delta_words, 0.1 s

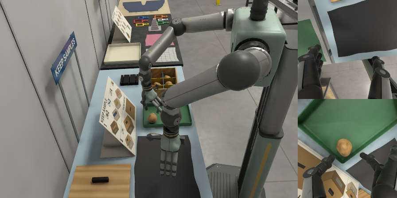R -34 952 1149, 12 99 -8, 82 -14 -55, 65, tips 0 -42 145, 23 102 129, 0 41 147, -23 103 129. L 48 822 670, 0 100 0, 23 0 97, 126, tips 0 76 145, 23 -74 147, 0 -74 147, -23 -74 147. Base. Camera 1052, -3 60 80, 100 5 0

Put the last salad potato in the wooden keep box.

R left 1 down 30 away 1 ccw 3 open 1t500500500i500499501m500500500r500500500 L right 0 tipaway 0 B500500500
